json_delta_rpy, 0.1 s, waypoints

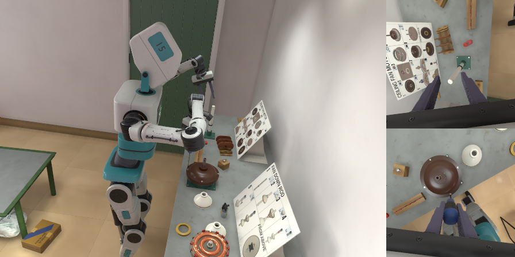R 329 -82 222, 0 0 -100, -67 -74 0, 29. L 423 353 320, 39 11 -91, -92 2 -39, 55. Base. Camera 268 -1362 1024, 4 88 -48, 99 1 11

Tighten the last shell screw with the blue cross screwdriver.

{"right": {"position": {"x": -0.1, "y": 0.0, "z": -0.1}, "rotation": {"roll": 0.0, "pitch": -0.1, "yaw": 29.3}, "grip": 0.00}, "left": {"position": {"x": -0.2, "y": 0.5, "z": -0.1}, "rotation": {"roll": 0.1, "pitch": 0.0, "yaw": 0.5}}, "base": {"forward": 0.0, "left": 0.0, "turn_left": 0.1}}
